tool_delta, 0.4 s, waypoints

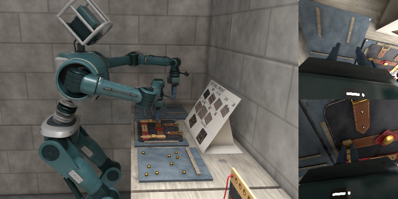R 55 511 1410, 0 100 0, 7 0 -100, 13. L 165 410 1588, 0 100 -1, 6 -1 -100, 48. Base. Camera 539, 0 27 96, 100 -2 0

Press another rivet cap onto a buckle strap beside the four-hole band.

R500500496500500500511 L500500500500500500500 B500500500
